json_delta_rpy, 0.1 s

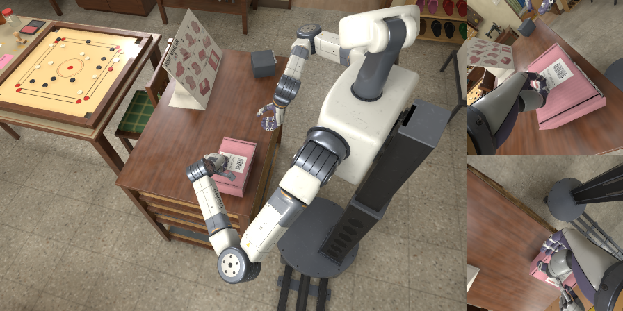R 385 -20 998, 74 27 -61, -58 -21 -79, 21, tips 15 29 124, 21 65 125, 4 65 125, -12 65 121, -27 67 109. L 413 241 900, 1 -2 -100, -35 94 -2, 0, tips 33 -78 95, 27 -107 122, 5 -40 64, -10 -37 59, -22 -38 54. Base. Camera -39 652 1965, 36 -40 -84, -81 -59 -7

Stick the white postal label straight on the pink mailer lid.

{"right": {"grip": 0.22}, "left": {"position": {"x": -6.0, "y": -2.9, "z": -0.1}}}
